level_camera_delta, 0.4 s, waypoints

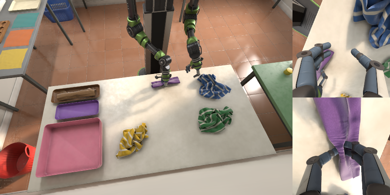R 141 1038 645, 0 100 5, -17 -5 98, 5, tips 0 -10 141, 12 13 144, -12 12 143. L 360 939 680, 0 100 0, 62 0 -78, 51, tips 0 34 146, 12 -34 147, -12 -34 147. Base. Camera 1057, -1 90 44, 100 1 0

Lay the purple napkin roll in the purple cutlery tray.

R500500502500500500495t500507498i500492498m500494499 L500500500500500500499t500500500i500500500m500499500 B500500500
